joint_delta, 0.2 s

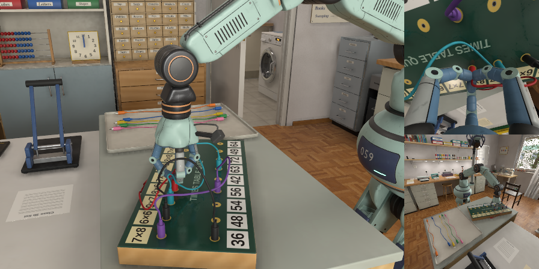R joints -4 55 63 -1 55 -23, 642 44 67, 2 0 -100, 89 46 1, 3, tips 0 -7 131, 6 5 131, -12 7 134. Torso joints 302. Base. Camera 758 701 436, -24 -90 -37, -97 25 0

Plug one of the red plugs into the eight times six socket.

R489477554494475495497t500500501i499499499m509495496 B500500500
